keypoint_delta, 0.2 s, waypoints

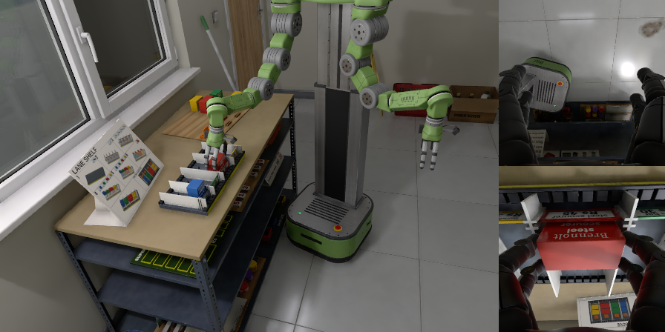R -237 865 1352, -17 98 6, -33 0 -94, 92, tips 18 -55 147, 18 53 147, -18 53 147, -18 -55 147. L 628 868 1244, 0 100 0, -38 0 -93, 126, tips 18 74 147, 18 -74 147, -18 -74 147, -18 74 147. Base. Camera 957, -6 56 83, 99 10 0

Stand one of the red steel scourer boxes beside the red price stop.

R500500501494500481506500517t500504501i500494501m500494501r500507501 L500500500500500499500500499
